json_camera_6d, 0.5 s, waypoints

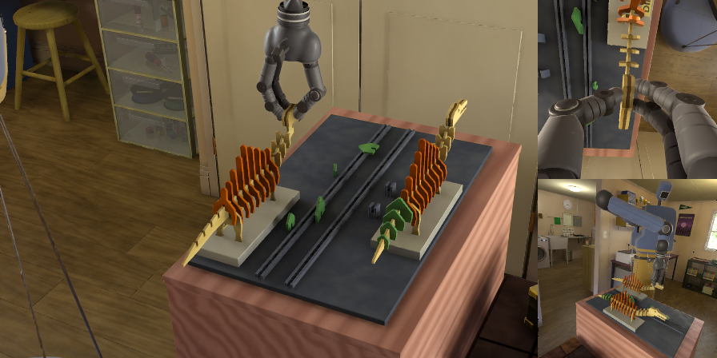R 44 -138 1643, -1 85 52, -90 -23 37, 8, tips 0 -16 176, 15 16 177, -15 14 178. Base. Camera 927, -5 -85 -53
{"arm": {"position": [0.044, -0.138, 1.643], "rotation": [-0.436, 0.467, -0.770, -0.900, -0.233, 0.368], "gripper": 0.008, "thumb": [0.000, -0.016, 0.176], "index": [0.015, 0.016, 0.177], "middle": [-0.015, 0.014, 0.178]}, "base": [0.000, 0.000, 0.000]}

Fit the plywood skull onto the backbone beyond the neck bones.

{"arm": {"position": [0.045, -0.133, 1.646], "rotation": [-0.443, 0.464, -0.767, -0.896, -0.245, 0.370], "gripper": 0.000, "thumb": [0.000, 0.008, 0.163], "index": [0.015, -0.003, 0.169], "middle": [-0.015, -0.005, 0.169]}, "base": [0.000, 0.000, 0.000]}
